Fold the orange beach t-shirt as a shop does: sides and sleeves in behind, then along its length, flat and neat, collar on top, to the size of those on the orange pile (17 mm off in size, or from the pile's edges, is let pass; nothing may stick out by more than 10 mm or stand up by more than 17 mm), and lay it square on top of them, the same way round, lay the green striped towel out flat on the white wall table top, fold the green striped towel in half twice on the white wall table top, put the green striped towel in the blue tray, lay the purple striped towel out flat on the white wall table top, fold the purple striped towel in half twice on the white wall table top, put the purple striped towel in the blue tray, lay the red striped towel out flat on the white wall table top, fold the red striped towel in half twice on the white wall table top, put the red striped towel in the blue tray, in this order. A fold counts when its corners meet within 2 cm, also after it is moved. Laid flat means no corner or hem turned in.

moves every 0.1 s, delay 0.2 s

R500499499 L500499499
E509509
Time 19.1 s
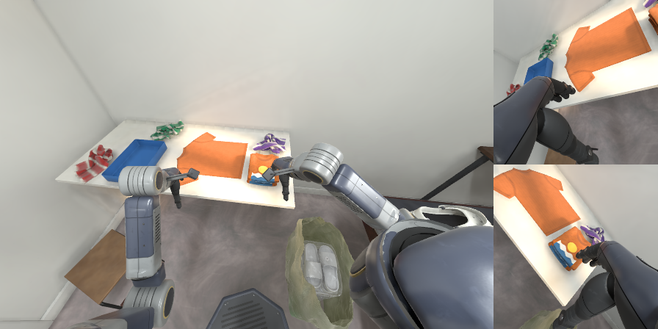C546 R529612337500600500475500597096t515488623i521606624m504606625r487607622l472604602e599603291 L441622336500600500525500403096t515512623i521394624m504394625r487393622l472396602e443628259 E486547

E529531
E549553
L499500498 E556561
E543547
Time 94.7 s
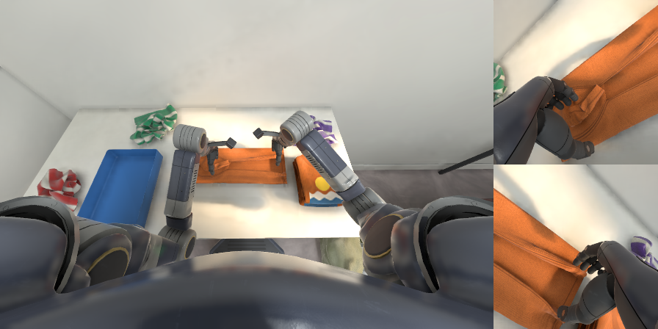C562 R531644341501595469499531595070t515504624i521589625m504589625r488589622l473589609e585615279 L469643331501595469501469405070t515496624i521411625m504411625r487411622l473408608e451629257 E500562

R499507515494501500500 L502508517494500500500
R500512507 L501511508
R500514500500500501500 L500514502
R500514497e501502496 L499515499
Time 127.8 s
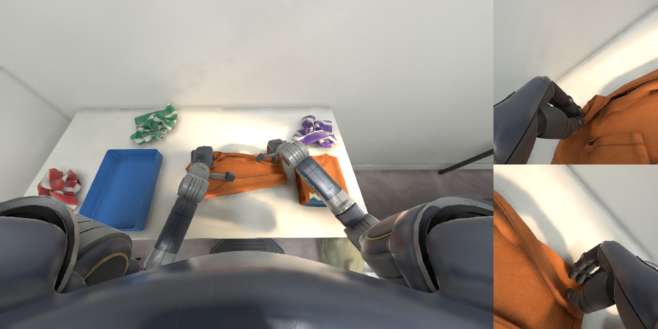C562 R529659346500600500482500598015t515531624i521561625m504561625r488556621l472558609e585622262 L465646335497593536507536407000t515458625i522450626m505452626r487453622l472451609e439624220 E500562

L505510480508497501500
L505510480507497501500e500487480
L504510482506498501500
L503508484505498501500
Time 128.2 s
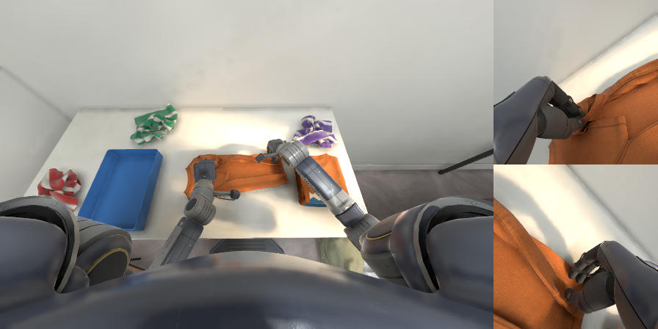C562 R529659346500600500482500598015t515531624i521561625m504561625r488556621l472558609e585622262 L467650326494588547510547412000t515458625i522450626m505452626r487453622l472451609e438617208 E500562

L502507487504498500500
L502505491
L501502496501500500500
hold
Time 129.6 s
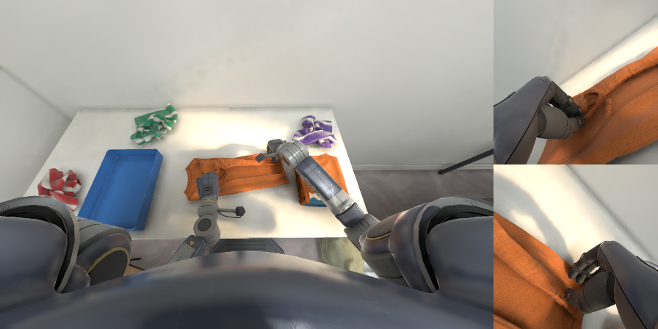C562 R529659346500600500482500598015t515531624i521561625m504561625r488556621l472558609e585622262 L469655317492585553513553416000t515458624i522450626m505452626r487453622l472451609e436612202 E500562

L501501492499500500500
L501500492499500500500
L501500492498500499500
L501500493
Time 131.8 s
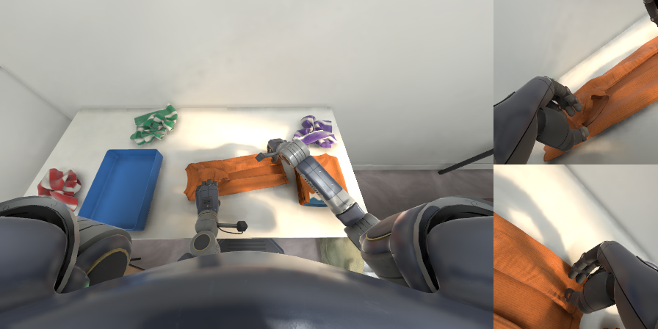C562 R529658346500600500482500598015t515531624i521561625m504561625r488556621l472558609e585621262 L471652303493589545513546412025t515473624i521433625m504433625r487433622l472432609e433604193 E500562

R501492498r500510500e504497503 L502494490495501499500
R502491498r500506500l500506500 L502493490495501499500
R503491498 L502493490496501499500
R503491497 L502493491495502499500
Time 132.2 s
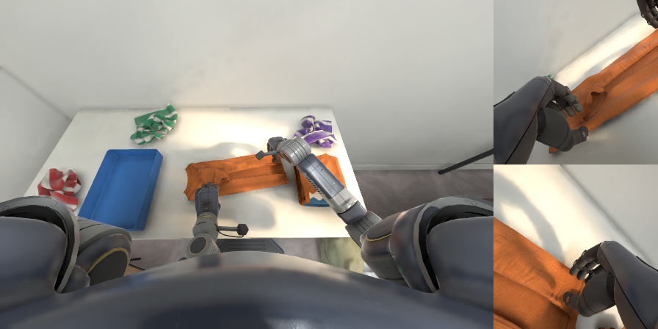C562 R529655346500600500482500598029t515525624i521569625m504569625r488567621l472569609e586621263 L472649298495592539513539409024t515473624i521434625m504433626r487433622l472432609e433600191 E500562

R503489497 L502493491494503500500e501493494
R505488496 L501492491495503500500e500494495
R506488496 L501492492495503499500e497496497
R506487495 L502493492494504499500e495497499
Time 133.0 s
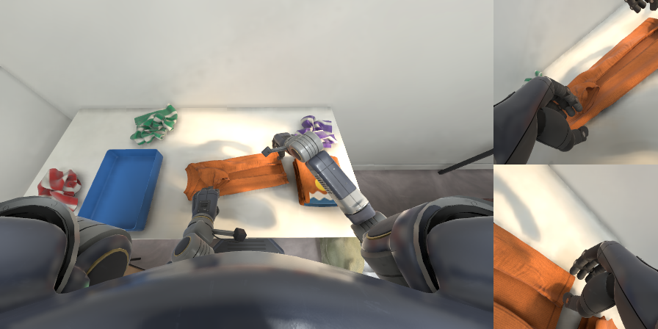C562 R534645343500600500482500598030t515524624i521569625m504569625r488569621l472571609e589619263 L474643291499597524505524403024t515473624i521434625m504433626r487433622l472432609e431596188 E500562

R503493497 L501496496497502499500
R502496498
hold
hold
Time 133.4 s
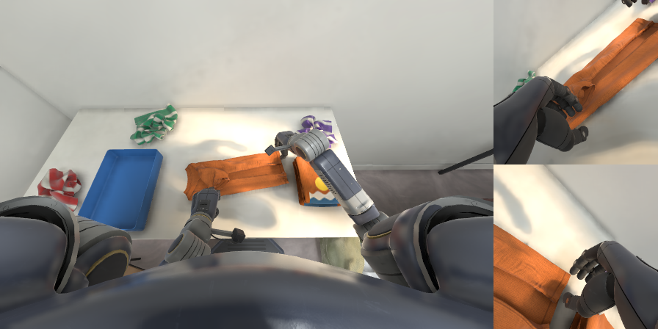C562 R535641342500600500482500598030t515524624i521569625m504569625r488569621l472571609e590619263 L475641289500598518501518402024t515473624i521434625m504433626r487433622l472432609e430597189 E500562

hold
R500499498500497500500t501503500i500499500r500499500l501499500 L501500503500499500500t500495500i500504500m500505500r500505500l500505500
R500498496500494500500t501508499i500496500m500498500 L502500507500497501500
R500497494500490500500t500503500i500499500m500499500 L502501512499495501500i500504500m500504500
R500496492500487500500t500498500 L502502515499493500500t500496499m500502499
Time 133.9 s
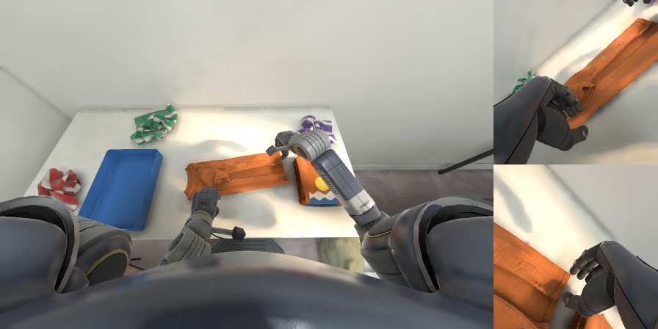C562 R536641342500600500479500598028t515526624i521569625m504569625r488569621l472571609e591618263 L475641290500598517502517402019t515471624i521436625m504436626r487436622l472434609e430598190 E500562

R500496490500485500500e515491495 L503502517499491499500t501486496i499507498m500504498
R500497489500483500500e517489496 L503502517498490499500t500497499i500502499m500502499
R500497489500482500500 L503502518497490499500t501491497i500505498m500503499
R500497490500482501500 L502503518497490500500t499503501i500498501m500499501
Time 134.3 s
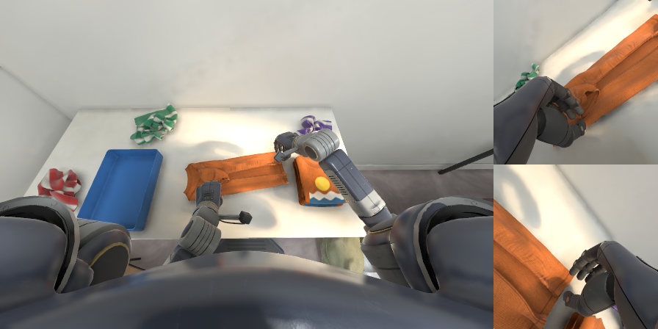C562 R535639338501600500459500591027t515526624i521568625m504568625r488569621l473571609e595616261 L476642297498599515514516402004t516461622i521442624m504441624r487438622l472436609e439607195 E500562

R500498489500482501500 L501503517497490500500t500495499i500502500m500501500
R500499489500483500500 L500503516497489499500t499508503i500496502m500498501
R500499489500483500500 L499503515497489498500i500497501m500498501
R500499489499482500500 L499504514496489498500
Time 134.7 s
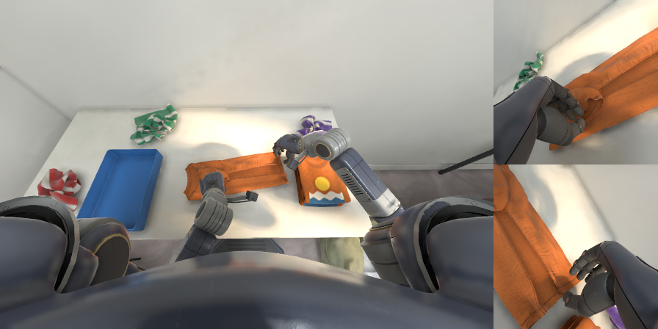C562 R536639334500600500436500577028t515526624i521568625m504568625r488569621l473571609e602611259 L477643305497599510529511405002t516459622i521443624m504441624r487438622l472436609e447618207 E500562

R500500489500482500500 L498504514496489498500
R501500489500483500500 L497504514495489498500
R502501489500483500500 L496505513494489497500t500501500
R503501489500483500500 L496505512494489496500
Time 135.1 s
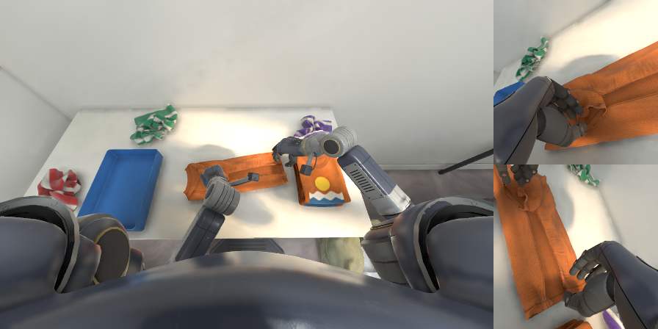C562 R536639329500600500418500557028t515526624i521568625m504568625r488569621l473571609e606607259 L476645311498600504545504411012t515466624i521439625m504439625r487438622l472436609e450625222 E500562

R503501490500484500500 L495505510495489496500
R503501491500486500500 L495505509495490496500
R502501492500489500500 L496504507496492497500
R502501494500492499500 L496502504497494498500
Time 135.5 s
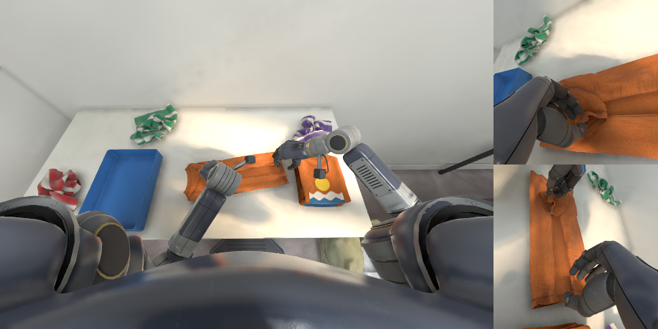C562 R537639325500600500406500535028t515526624i521568625m504568625r488569621l473571609e609604259 L475648316504600495559494420013t515467624i521439625m504439625r487438622l472436609e448629238 E500562

hold
R500500499500498500500
R499499499
hold
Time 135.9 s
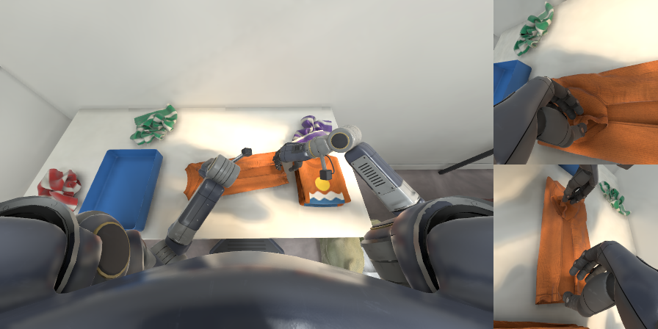C562 R538640323500600501403500525028t515526624i521568625m504568625r488569621l473571609e610602260 L474649318507599492565489425013t515467624i521439625m504439625r487438622l472436609e445629245 E500562

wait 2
L500502499
L501503498
L501505497
L502506497
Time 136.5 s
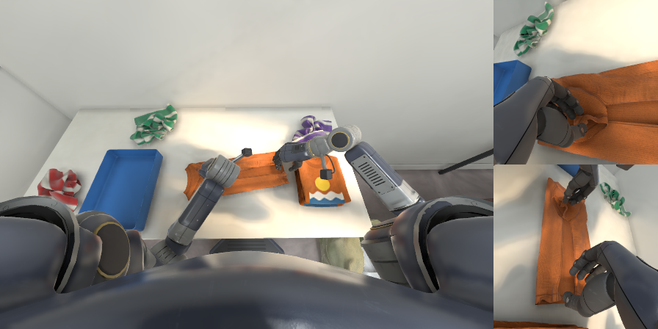C562 R538640323500600500403500525028t515526624i521568625m504568625r488569621l473571609e610602260 L474649318507599492565489424013t515467624i521439625m504439625r487438622l472436609e445629245 E500562

L502508496
L502509496
L501509497
L501508497
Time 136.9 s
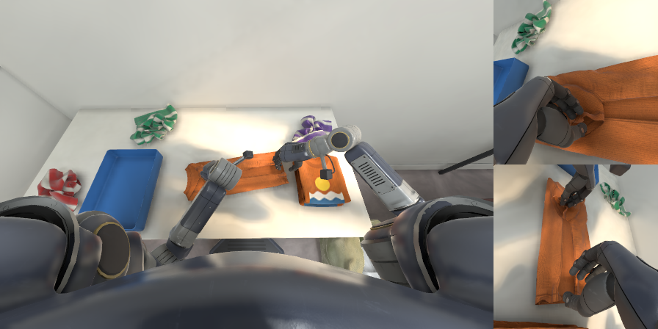C562 R538640323500600500403500525028t515526624i521568625m504568625r488569621l473571609e610602260 L475652317507599492565489424013t515467624i521439625m504439625r487438622l472436609e446629242 E500562

L501508497
L501508497
L500506498
L500504499
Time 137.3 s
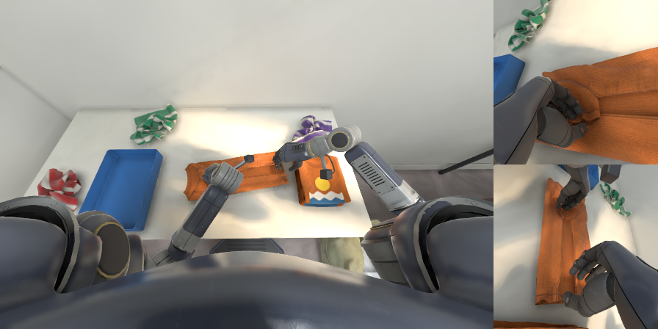C562 R538640323500600500403500525028t515526624i521568625m504568625r488569621l473571609e610602260 L476656316507599492565489425013t515467624i521439625m504439625r487438622l472436609e448629239 E500562

L500502499
hold
hold
hold
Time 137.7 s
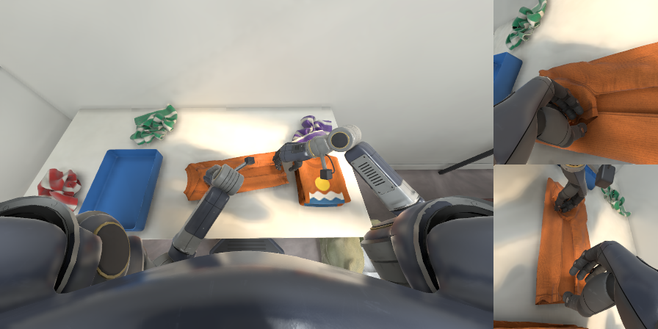C562 R538640323500600500403500525028t515526624i521568625m504568625r488569621l473571609e610602260 L476658315507599492565490424013t515467624i521439625m504439625r487438622l472436609e448629237 E500562

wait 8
R499500499500499500500 L499494499501501500500t500503500i500497500m500497500r500498500l500498500
R499500498500498500500 L499488499502501501500t500508500i500493500m500492500r500493500l500493500
R500500498500497500500 L500483499502502501500t500507500i500493500m500493500
R500501498500496500500 L501481500502504502500
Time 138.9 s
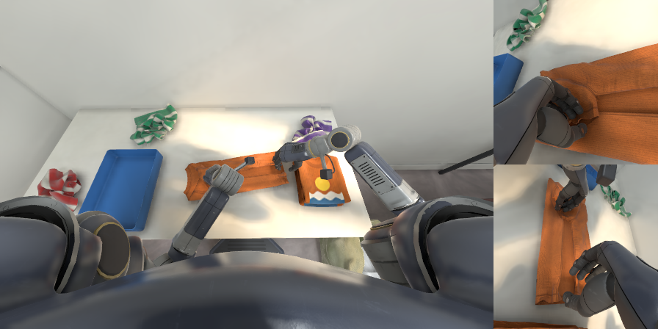C562 R538640323500600500403500524028t515526624i521568625m504568625r488569621l473571609e610602260 L476656315506600493564490424016t515469624i521437625m504437625r487437622l472435609e448629237 E500562

R500501499500495500500e503495506 L502483502502507502500
R499501499500495500500e503495506 L502486504502509501500
R499501498500495499500e501498505 L505487505502512501500
R499501497500495500500 L507488506502514501500
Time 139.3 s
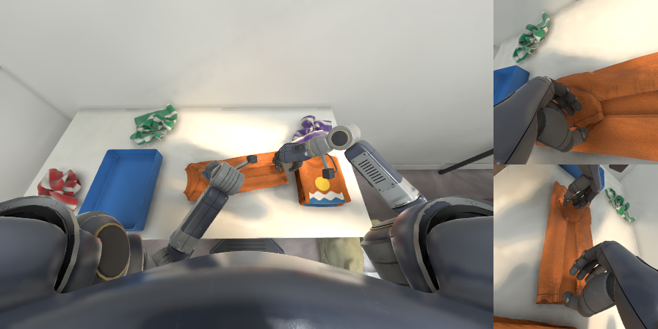C562 R538640323500600500402500517028t515526624i521568625m504568625r488569621l473571609e611601261 L477649316503600495558494419028t515475624i521432625m504432625r487431622l472430609e447629240 E500562

R500501498500496500500 L509490508502516501500
R500501499500496500500 L510491509502517501500
R499502499500496500500 L511492510502518500500
R499502498500496500500 L512493510502518500500
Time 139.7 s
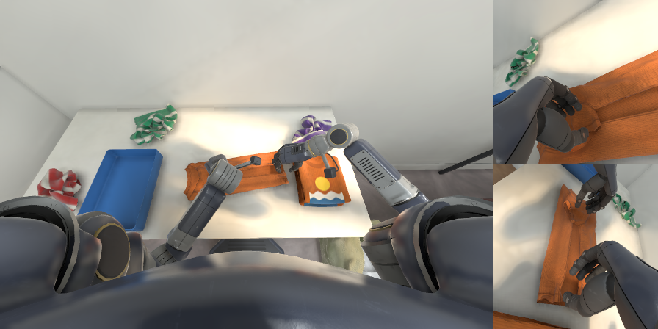C562 R538641322500600500401500511028t515526624i521568625m504568625r488569621l473571609e611601263 L480644320501600498539498408028t515475624i521432625m504432625r487431622l472430609e446629243 E500562

R499501498500497500500 L512494510501518500500
R499501498500497500500 L512495510501518500500
R499501499500497500500 L511497509501517500500
R500501499500497500500 L510498509500516499500
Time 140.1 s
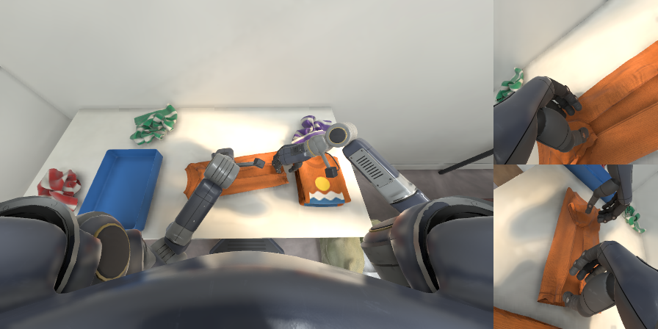C562 R538642322500600500400500505028t515526624i521568625m504568625r488569621l473571609e611600264 L486641325500600499512499401028t515475624i521432625m504432625r487431622l472430609e444629247 E500562

R500501498500497500500 L510498509500516499500
R499501498500497500500 L510498509500515500500
R499501498500497499500 L511498509500515500500e491497518
R499501499500497499500 L512499509501516499500e490496519
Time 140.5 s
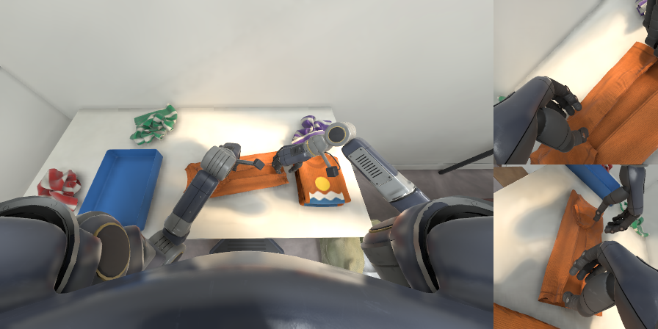C562 R538642322500600500400500500028t515526624i521568625m504568625r488569621l473571609e611600265 L491640329500600500487500401028t515475624i521432625m504432625r487431622l472430609e443629252 E500562

R500502499500497500500 L511499510501516499500e491496519
R500501499500497500500 L511499510500515500500e493495520
R499501498500498500500 L512498509500515500500e493494521
R499501498501498500500 L513498509500515499500
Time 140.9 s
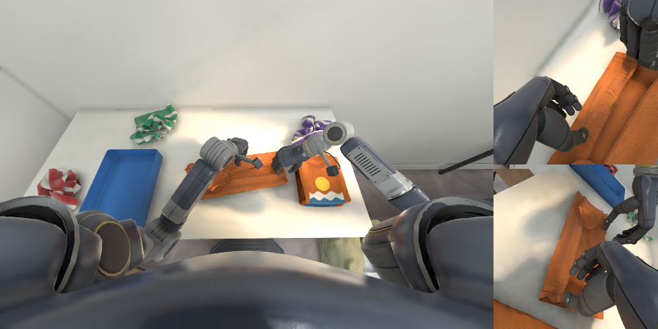C562 R538643322500600500400500496028t515526624i521568625m504568625r488569621l473571609e611600266 L496640334500600500464500407028t515475624i521432625m504432625r487431622l472430609e439628260 E500562

R499501499501498500500 L512499508500516499500
R499501499500498500500 L512499508500516500500
R500501498500498500500 L512499508500515500500
R500501499500498500500 L512498508501515499500
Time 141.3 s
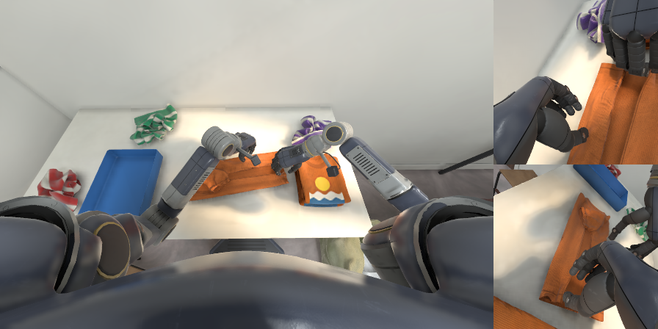C562 R538644321500600500400500492028t515526624i521568625m504568625r488569621l473571609e610600266 L502640338500600500443500418028t515475624i521432625m504432625r487431622l472430609e436625270 E500562

R499501499500498500500 L512499507501515499500
R499500499500498500500 L512499506500516500500
R500500498500498500500 L512500505500516500500
R500501498500498500500 L512501506500515499500
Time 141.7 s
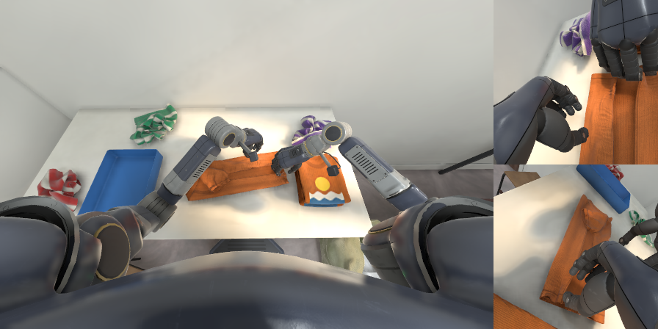C562 R538645321500600500401500489028t515526624i521568625m504568625r488569621l473571609e610600267 L507640341500600500425500433028t515475624i521432625m504432625r487431622l472430609e434622278 E500562

R499501498500498500500 L512502505500515499500
R499501499500498500500 L511503504500516500500
R499501499500498500500 L512504504500516500500
R500500499500498500500 L512504504500515499500
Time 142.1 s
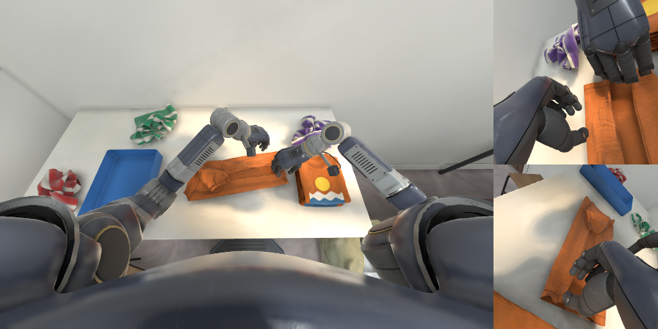C562 R538645321500600500401500486028t515526624i521568625m504568625r488569621l473571609e610600267 L513640344500600500412500453028t515475624i521432625m504432625r487431622l472430609e434617286 E500562

R500500499 L511504503501514499500
R499500499500499500500 L509503503501512500500
R499501499 L507502502500510500500
R499500499500499500500 L505502500500507500500
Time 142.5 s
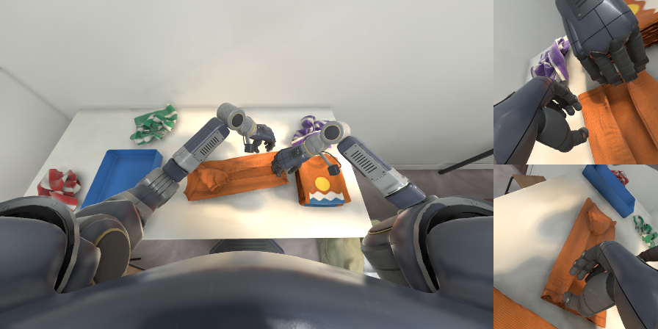C562 R538646321500600500401500484028t515526624i521568625m504568625r488569621l473571609e610600268 L518642346500600500403500474028t515475624i521432625m504432625r487431622l472430609e436613293 E500562

hold
L500500499
hold
hold
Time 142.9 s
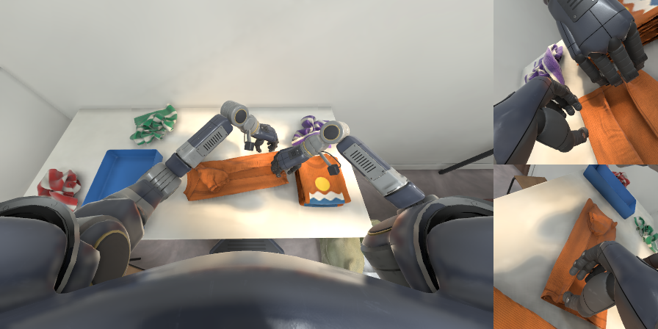C562 R538646321500600500402500483028t515526624i521568625m504568625r488569621l473571609e610600268 L520643347500600500402500482028t515475624i521432625m504432625r487431622l472430609e438611296 E500562

R500501499 L502500499
L506501499
R499503499 L510503500
R499504499 L512505500
R499505499 L513506500
